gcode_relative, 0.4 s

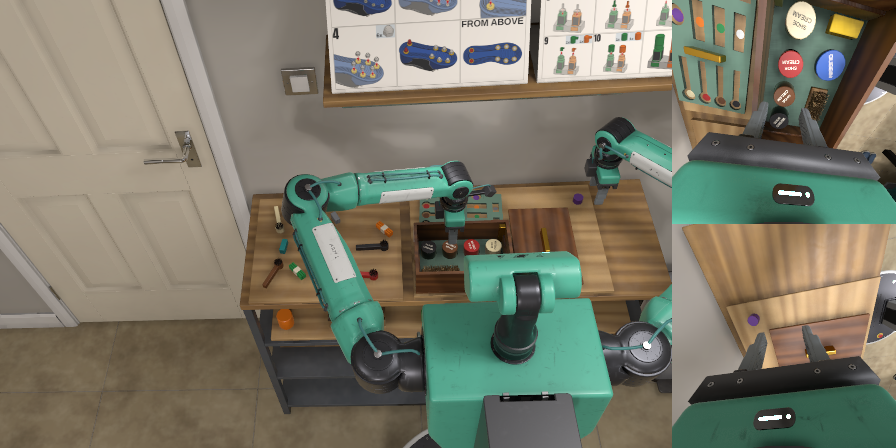R 633 -332 156, 0 0 -100, -100 2 0, 53. L 542 54 131, 0 0 -100, -100 0 0, 47. Base. Camera -534 214 1637, 59 8 -80, 1 -100 -9

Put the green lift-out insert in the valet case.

T2 G91 G1 X33.3 Y-10.1 Z10.9 A0.0 B-0.1 C19.2 S31.4
